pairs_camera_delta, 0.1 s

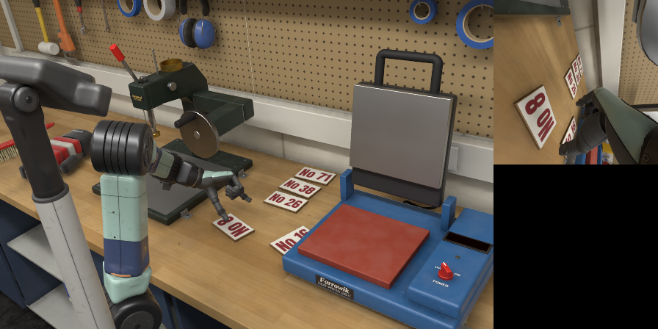R -27 118 1428, 61 79 1, 62 -48 62, 58, tips 15 -4 124, 15 94 127, 6 44 74, -10 40 66, -21 39 60. Camera 1764, -11 -87 -48

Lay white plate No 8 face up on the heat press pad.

position x=-10 y=+26 z=+29 rotation rx=-3.0 ry=+1.1 rz=+0.8 grip=-1 thumb thumb_x=+0 thumb_y=+0 thumb_z=+0 index index_x=+0 index_y=+4 index_z=-2 middle middle_x=+0 middle_y=+0 middle_z=+0 ring ring_x=+0 ring_y=+0 ring_z=-1 little little_x=+0 little_y=+0 little_z=-1
